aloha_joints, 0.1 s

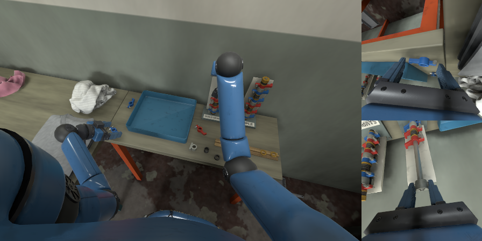R joints -23 37 99 -16 -94 16, 693 -22 283, 71 0 -71, 1 100 0, 35. L joints 52 7 96 45 -93 -75, 464 452 24, 62 -35 -71, 49 87 0, 81. Torso joints 601. Base. Camera 101 17 756, 56 13 -82, 23 -97 0
[0.905, 0.119, 1.669, 0.777, -1.616, -1.305, 0.86, -0.403, 0.648, 1.727, -0.284, -1.632, 0.285, 0.37, 0.601, 0.000, 0.000, 0.000]

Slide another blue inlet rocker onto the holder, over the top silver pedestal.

[0.903, 0.117, 1.658, 0.771, -1.604, -1.315, 0.86, -0.403, 0.587, 1.705, -0.284, -1.552, 0.308, 0.29, 0.601, 0.000, 0.000, 0.000]
